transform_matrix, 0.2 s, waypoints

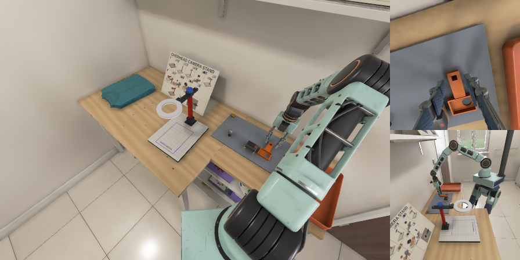R 455 -331 49, -8 8 -99, -70 -71 0, 44. Base. Camera -3 130 753, 63 -4 -78, -6 -100 0
matrix: 0.707 -0.703 -0.076 0.455 -0.699 -0.711 0.077 -0.331 -0.109 -0.002 -0.994 0.049; gripper: 0.044
base: 0.000 0.000 0.000

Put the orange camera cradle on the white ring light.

matrix: 0.713 -0.698 -0.073 0.454 -0.694 -0.716 0.070 -0.331 -0.101 0.001 -0.995 0.034
